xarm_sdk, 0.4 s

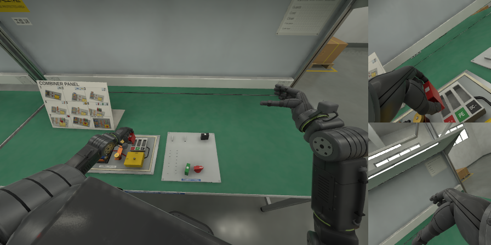R 538 -107 1281, 42 87 -26, 91 -41 9, 81, tips 13 -10 103, 18 89 104, 3 90 105, -11 90 102, -24 88 86. L 386 442 941, 26 -9 -96, -92 -33 -22, 27, tips 12 -11 104, 13 -63 105, 5 -38 53, -9 -35 47, -18 -35 43. Base. Camera 123 30 1548, 59 23 -77, 37 -93 0
right.set_servo_cartesian([538.4, -106.8, 1281.5, 159.7, -74.2, 85.2])
right.set_gripper_position(850)
right.move_thumb(12.5, -10.4, 103.3)
right.move_index(17.8, 89.0, 104.3)
right.move_middle(3.3, 89.6, 105.3)
right.move_ring(-10.5, 89.9, 102.2)
right.move_little(-23.6, 87.8, 85.8)
left.set_servo_cartesian([385.8, 441.9, 941.4, -167.2, -9.5, -72.3])
left.set_gripper_position(287)
left.move_thumb(11.9, -10.9, 104.4)
left.move_index(12.7, -63.4, 105.1)
left.move_middle(5.2, -38.0, 52.9)
left.move_ring(-8.6, -35.4, 46.7)
left.move_little(-18.1, -34.8, 42.8)
base.move(0.0, 0.0, 0.0)

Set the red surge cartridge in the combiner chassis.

right.set_servo_cartesian([538.8, -107.7, 1281.3, 159.6, -74.2, 85.2])
left.set_servo_cartesian([384.6, 443.2, 934.9, -167.0, -9.8, -72.2])
left.set_gripper_position(124)
left.move_thumb(13.6, -33.8, 99.7)
left.move_index(15.2, -42.1, 99.2)
left.move_middle(5.2, -37.5, 53.4)
left.move_ring(-8.9, -34.8, 47.3)
left.move_little(-17.8, -34.8, 42.8)
base.move(-0.2, 0.0, 0.0)
